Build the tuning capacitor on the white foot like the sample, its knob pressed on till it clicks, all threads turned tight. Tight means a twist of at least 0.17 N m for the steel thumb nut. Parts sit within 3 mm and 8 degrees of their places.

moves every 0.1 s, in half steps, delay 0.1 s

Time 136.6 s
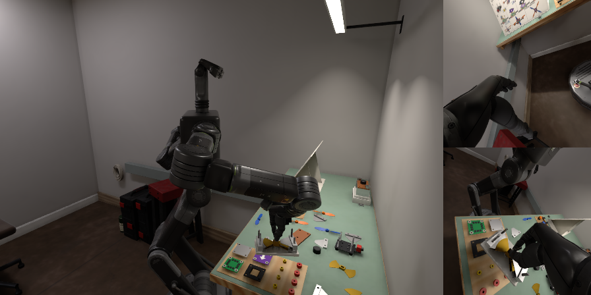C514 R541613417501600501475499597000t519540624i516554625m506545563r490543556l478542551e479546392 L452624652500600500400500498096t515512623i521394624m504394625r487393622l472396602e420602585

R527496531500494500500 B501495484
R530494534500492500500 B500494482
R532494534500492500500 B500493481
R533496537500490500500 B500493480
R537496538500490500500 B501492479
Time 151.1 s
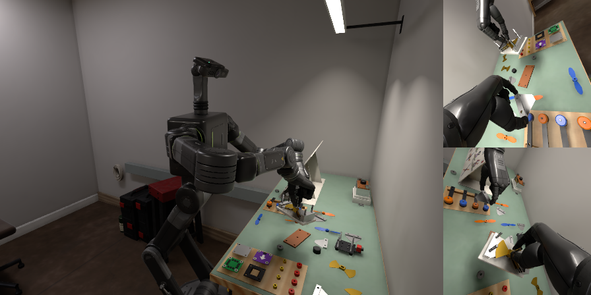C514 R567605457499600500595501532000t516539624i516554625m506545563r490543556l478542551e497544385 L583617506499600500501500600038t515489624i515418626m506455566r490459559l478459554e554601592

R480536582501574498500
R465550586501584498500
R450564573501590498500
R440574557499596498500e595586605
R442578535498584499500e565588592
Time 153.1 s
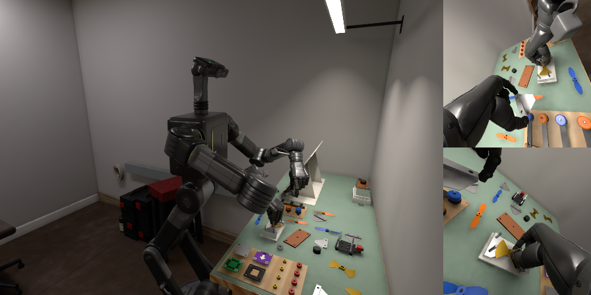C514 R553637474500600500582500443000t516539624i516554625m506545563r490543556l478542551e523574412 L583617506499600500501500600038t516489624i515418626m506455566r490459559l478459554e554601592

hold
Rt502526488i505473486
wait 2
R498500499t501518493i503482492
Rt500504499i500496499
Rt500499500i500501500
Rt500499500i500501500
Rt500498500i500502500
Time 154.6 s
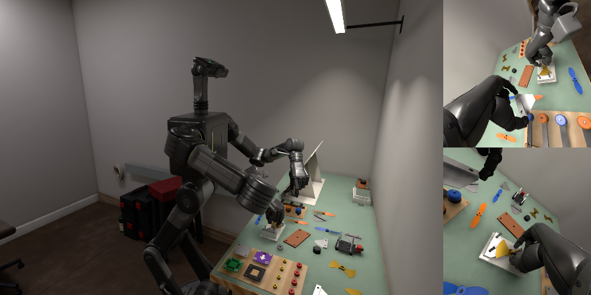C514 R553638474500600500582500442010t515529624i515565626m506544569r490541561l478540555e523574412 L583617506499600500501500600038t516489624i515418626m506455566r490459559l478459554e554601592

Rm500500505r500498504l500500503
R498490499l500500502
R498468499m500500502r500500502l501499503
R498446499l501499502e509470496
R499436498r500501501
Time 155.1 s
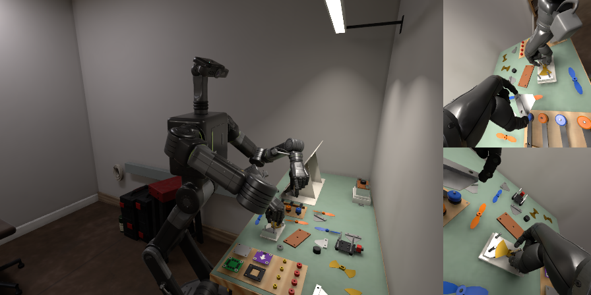C514 R553634474500600500582500442011t515528624i515565626m506544574r490539565l479539559e523572412 L583617506499600500501500600038t516489624i515418626m506455566r490459559l478459554e554601592

R501438488499496502500r500501501 L494494498500496500500
R509450461499486502500 L486482492500482500500
R521464429500476500500 L473470480500460500500
R533480393500466500500e412444395 L457462461502436499500
R542492371500460500500e388442390 L446462441502418499500
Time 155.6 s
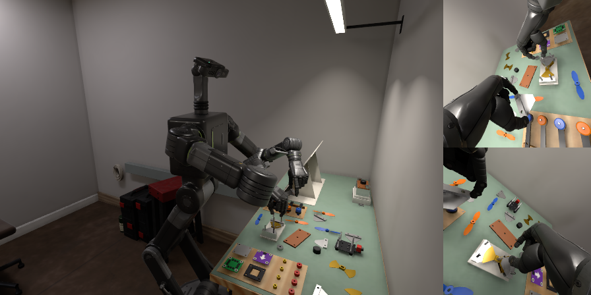C514 R557623463499600500589501454011t515528624i515565626m506544574r490540566l479539560e515561399 L579613503499600500478500598038t516489624i515418626m506455566r490459559l478459554e554603590

R548502362501462498500e382452405 L443474423502412501500
R552510363501466498500e393466429 L442496419500416500500
R555516368501474498500e413474450 L441534431498428499500
R560516374500480500500e435484466 L440564455499442498500
R562512379e461490483 L445578480500454500500
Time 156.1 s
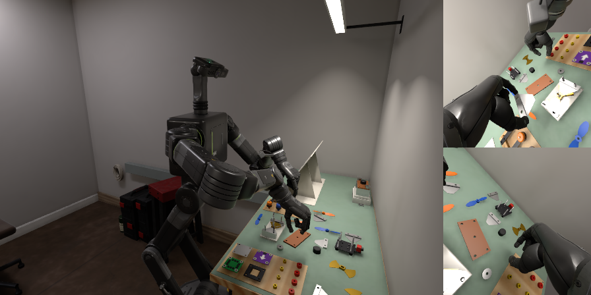C514 R568625434499600500597501477011t515528624i515565626m506544574r490540566l479539560e492553383 L567614487499600500428500569038t516489624i515418626m506455566r490459559l478459554e549612568

R562504387e478488489 L457570498500464500500
R553494405501504498500 L474554503500478500500
R543490423501506498500 L488540505
R531488444 L497520503
R521490462498504499500
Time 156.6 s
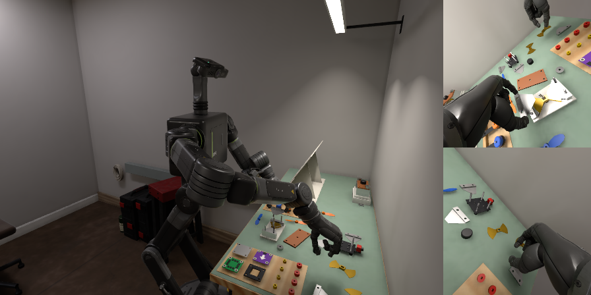C514 R582625409499600501597501477011t515528624i515565626m506544574r490540566l479539560e490551382 L560628486499600500415499553038t516489624i515418626m506455566r490459559l478459554e541618568

R509492484
R503494497
Lt499494500
hold
hold
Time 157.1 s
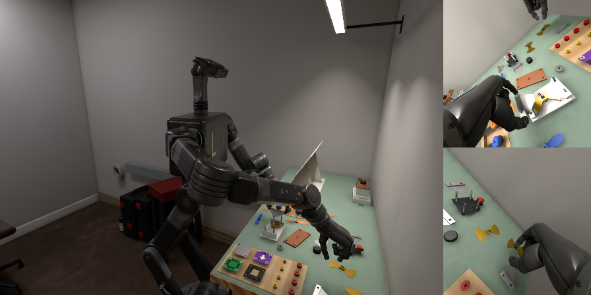C514 R583624406499600500597500476011t515528624i515565626m506544574r490540566l479539560e491551382 L560628486499600500415500553038t515489624i515418626m506455566r490459559l478459554e541618569

hold
R497498503
R494498505
hold
hold
hold
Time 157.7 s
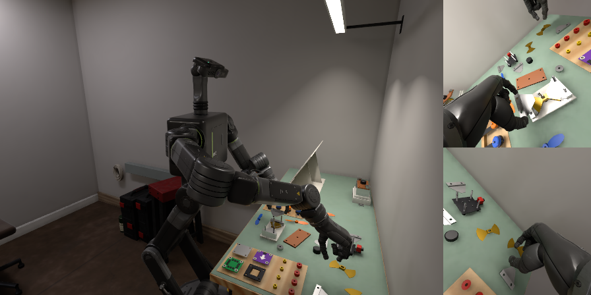C514 R582625406500600500597500476011t515528624i515565626m506544574r490540566l479539560e490551382 L560628486500600500415500553038t515489624i515418626m506455566r490459559l478459554e541618569

L500498500500496500500
L501498498500494500500
L499500498
L498502499
L499504502
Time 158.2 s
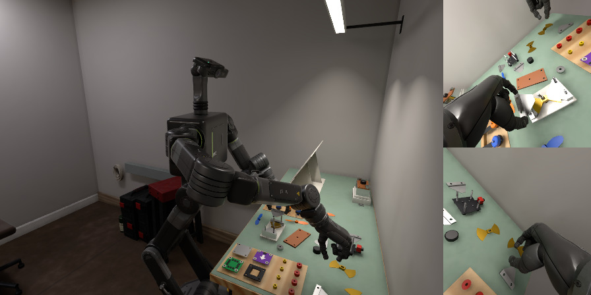C514 R582625406499600500597500476011t515528624i515565626m506544574r490540566l479539560e490551382 L560629485499600500414499551038t515489624i515418626m506455566r490459559l478459554e540618567

R499496504 L499506504t501494500
L499506504
L499508504
L499508502
L499508502
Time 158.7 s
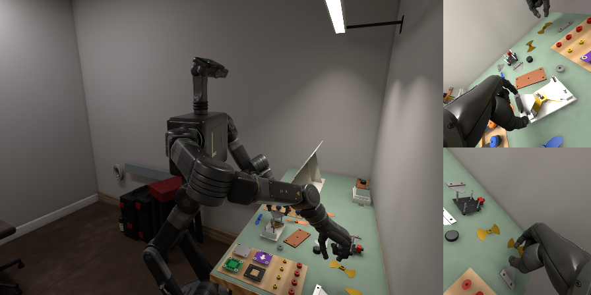C514 R582624406499600500597500476011t515528624i515565626m506544574r490540566l479539560e490551382 L560631486499600500414499551038t515489625i515418626m506455566r490459559l478459554e540619568

L499508502
L499510504
L499512504
L499514504
L499518502
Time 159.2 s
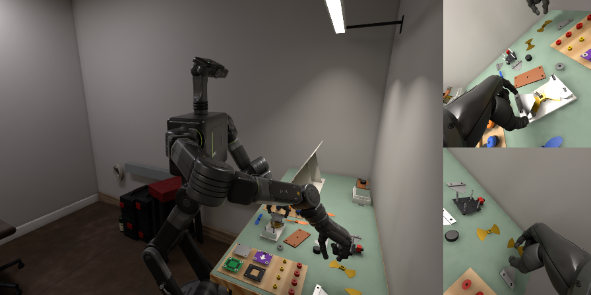C514 R582624406500600500597500476011t515528624i515565626m506544574r490540566l479539560e490551382 L560634486499600500414499551038t515489625i515418626m506455566r490459559l478459554e539619570

L498522501
L499522502
L499520502
L499514502
hold
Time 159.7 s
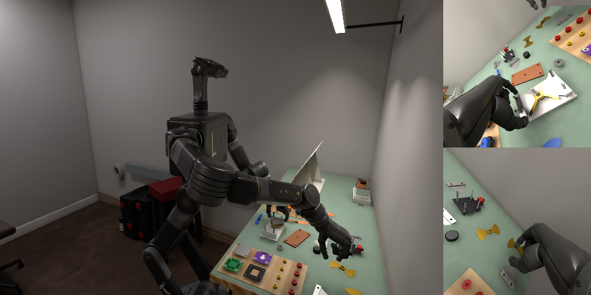C514 R582624406499600500597500476011t515528624i515565626m506544574r490540566l479539560e490551382 L560639486499600500414499551038t515489625i515418626m506455566r490459559l478459554e537620572

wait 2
Rt500499500i500502500
Rt500490502i499512502
Rt499476502i499526501
Rt500466500i500532499
Rt500469497i501528496
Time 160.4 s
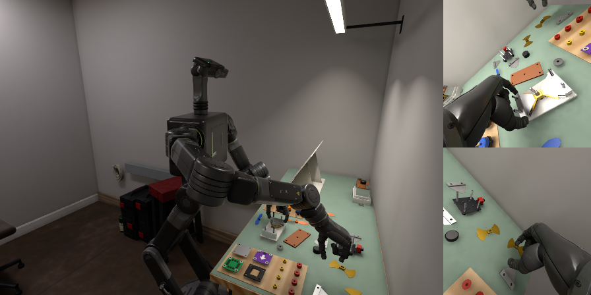C514 R582624406499600500597500476045t515507627i514590627m506544574r490540566l479539560e490551382 L560639486499600500414499551038t515489625i515418626m506455566r490459559l478459554e537620572

hold
hold
hold
hold
hold
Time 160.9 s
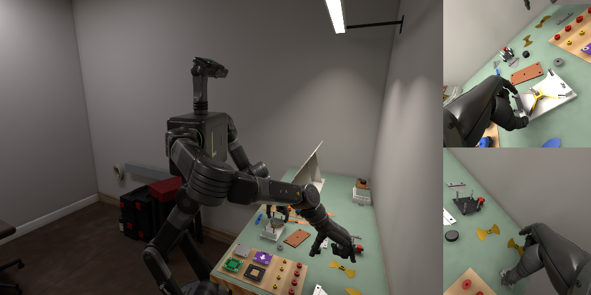C514 R582624406499600500597500476072t515488623i516606624m506544574r490540566l479539560e490551382 L560639486499600500414499551038t515489625i515418626m506455566r490459559l478459554e537620572

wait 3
R510512488500502500500t500508502i499490502 L499500502t501496500i500504500
R520530473500506500500t500514502i499485502 L499496502t500499500i500501500
R534554454500510500500t500515500i500484497 L499472502t500501500i500499500
R543566446500510500500t500511496i500488492e540528520 L499446502t500502500i500498500
R543566446t500508491i501489485 L499430502t500502500i500498500
R539554453498498499500t501511484i501489486 L503430505500502500500t500503500i500497500m500500501r500500501l500500501e526484474
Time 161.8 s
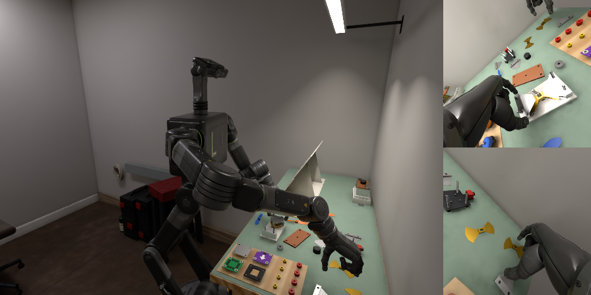C514 R589635397499600500596501471044t515505622i515585620m506544574r490540566l479539560e497556385 L560633485500600500414500551040t515491625i515416626m506455566r490459559l478459554e539620568

R527540466t501510486i502490491 L525440514500518500500m500501504r500501503l500500502
R517528478t501512490i501490496 L556454523501538498500i500498500m500501505r500501505l500500503
R509518492t501511496i501494499 L597470530500558500500m500500505l500500502
R504504499501500498500i500495500 L627476531500566500500m500500504l500500502
Rt500502500i500496500 L645478525498548499500m500500503r500500502
